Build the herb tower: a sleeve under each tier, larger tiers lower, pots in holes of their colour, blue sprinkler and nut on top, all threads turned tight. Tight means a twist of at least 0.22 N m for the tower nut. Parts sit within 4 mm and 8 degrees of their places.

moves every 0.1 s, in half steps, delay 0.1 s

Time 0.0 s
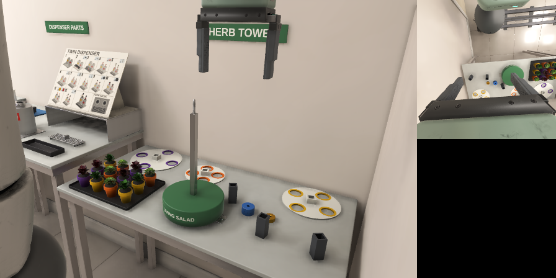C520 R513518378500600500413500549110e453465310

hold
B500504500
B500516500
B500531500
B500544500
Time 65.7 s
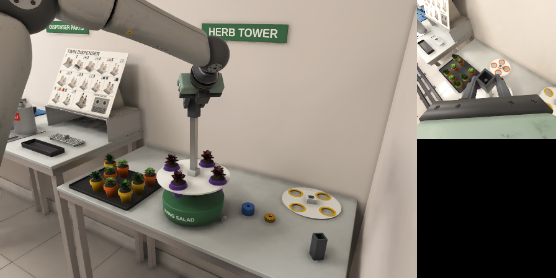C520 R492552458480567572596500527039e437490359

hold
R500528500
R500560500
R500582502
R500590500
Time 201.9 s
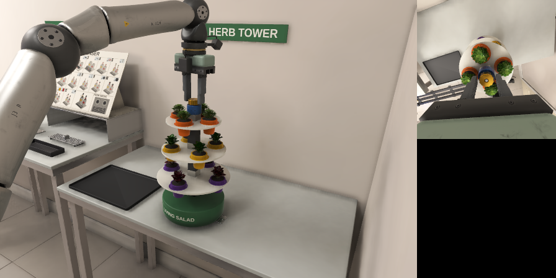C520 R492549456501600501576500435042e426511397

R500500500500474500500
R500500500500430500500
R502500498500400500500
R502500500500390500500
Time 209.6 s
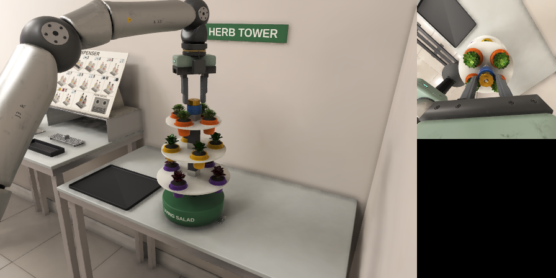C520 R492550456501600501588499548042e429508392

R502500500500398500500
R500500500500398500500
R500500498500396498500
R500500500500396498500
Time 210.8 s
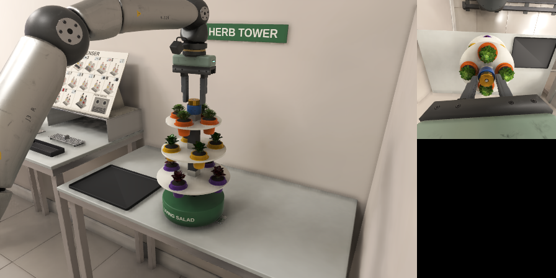C520 R492549456500600501402500518042e437504385

R500500500500440500500
hold
hold
R500500500500500500483
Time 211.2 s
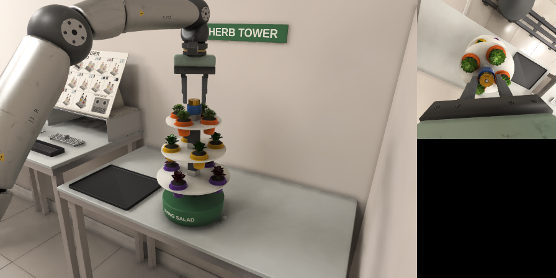C520 R492550456500600501400500492042e438504384

hold
hold
hold
R500500500500506498492
R500500500500540500500
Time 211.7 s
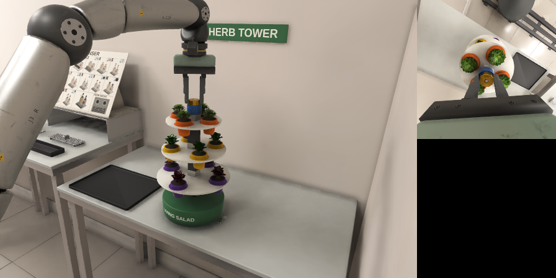C520 R492549455500600501400500492031e438504384

R500500500500578500500
R502500500500594500500
R502500500500596500500e485506514
R502500500500598500500
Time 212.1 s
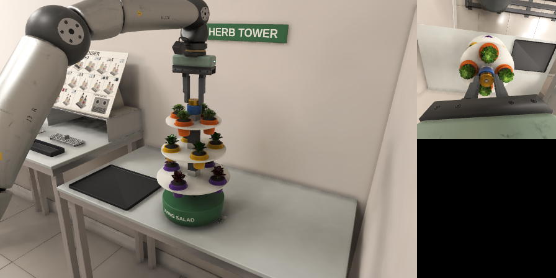C520 R492550455500600501412500547031e436505386

R500500500500598500500
R502500500500598500500
R502500500500596502500
R502500500500596502500
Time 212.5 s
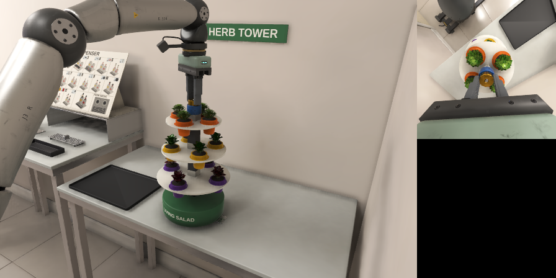C520 R492550456500600500467500594031e434506388

R502500500502590500500
R502500500500558500500
hold
hold
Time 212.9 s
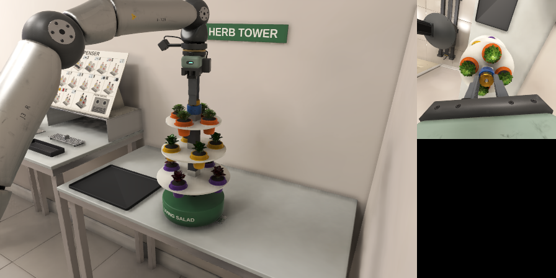C520 R492550456500600500517500599031e433506389

hold
R502500500500538500500
R502500500502576500500
R502500500502590500500
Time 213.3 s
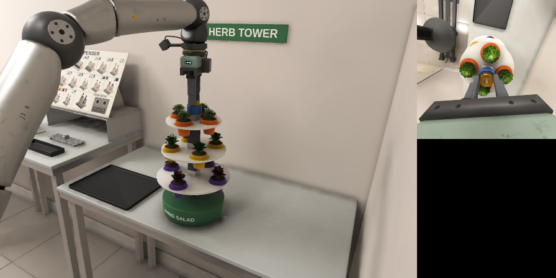C520 R492550456500600500537500593031e432507390

R502500500500592500500e487508513
R502500500500594500500
R502500500500590500500
R500500502500464500490
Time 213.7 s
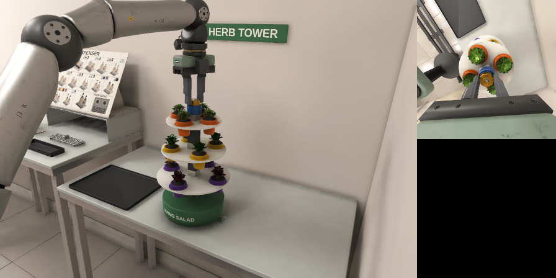C520 R492550455500600500587500549034e430508393

R500500502500428500490
hold
hold
hold
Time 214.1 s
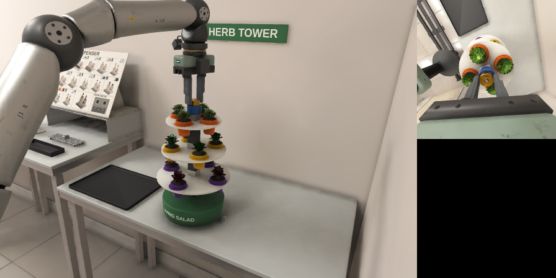C520 R492550455500600500573500568031e431508392

R500500502502538500492
R500500502500572500500
R500500502500558500490
R500500500500524498490
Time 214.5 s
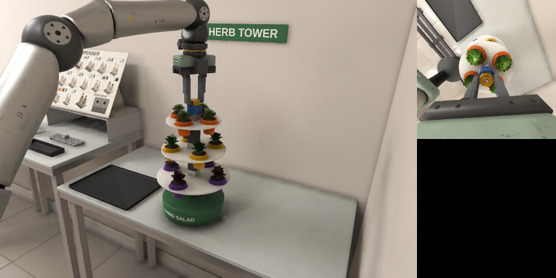C520 R492550456500600500590500543034e430508393

hold
hold
hold
hold
R500500500500502500518
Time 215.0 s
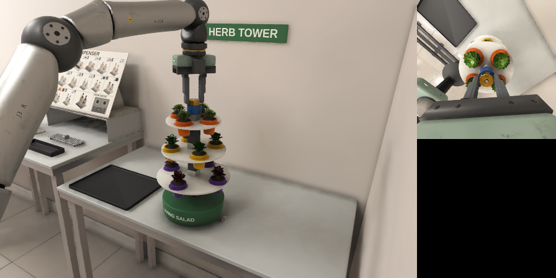C520 R492550456500600500592500539033e430508393

hold
hold
hold
R500484500502500500540
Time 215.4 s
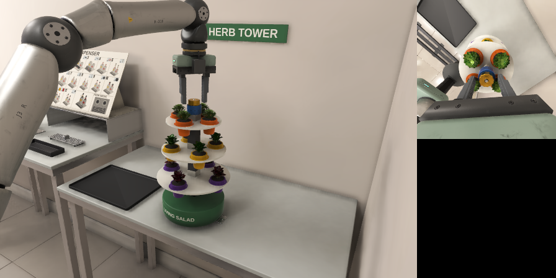C520 R492550456500600500592500539051e430508393

R500454500500500500540
R493428487500500500529
R478420466
R461424442
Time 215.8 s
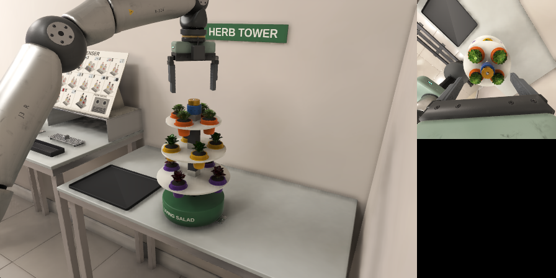C520 R490536452500600500592499539110e431506390

R450442427
R445458418
R442468410e435440407
R447482417
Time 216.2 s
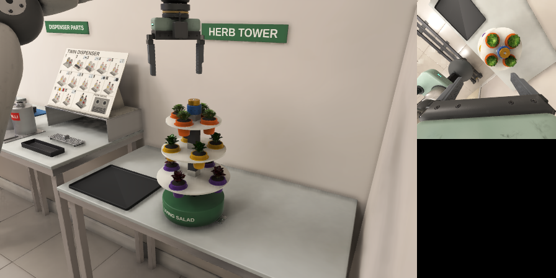C520 R479526435501600501592499539110e418492372

R454492433
R471496455
R488498479
hold
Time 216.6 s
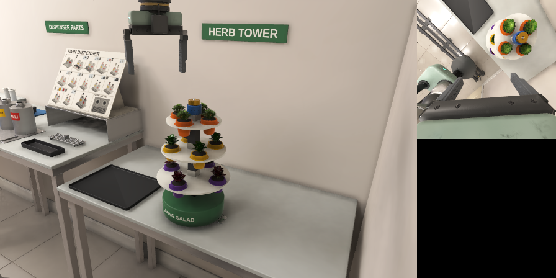C520 R472525424501600501592499539110e414487358

hold
hold
hold
hold
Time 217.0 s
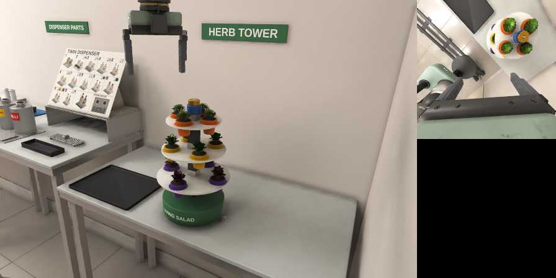C520 R472525424500600500592499539110e414487358

hold
hold
hold
hold
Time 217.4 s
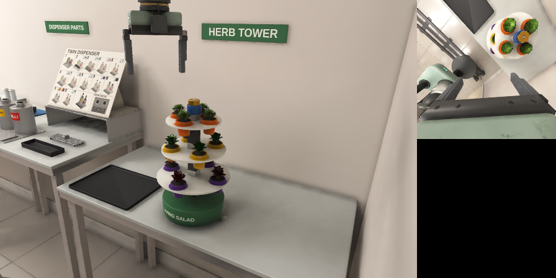C520 R472525424500600500592500539110e414487358

done
